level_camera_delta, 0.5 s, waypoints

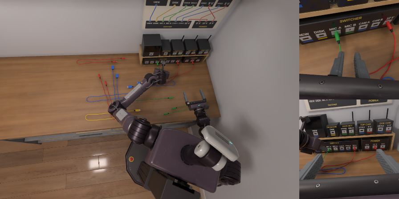R 419 959 395, -19 9 98, 98 0 19, 110. L 225 1063 612, 15 70 70, 98 0 -22, 20. Base. Camera 1149, 12 94 32, 99 -12 0

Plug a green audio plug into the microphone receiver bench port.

R500500500 L534498403500566501500 B500500500
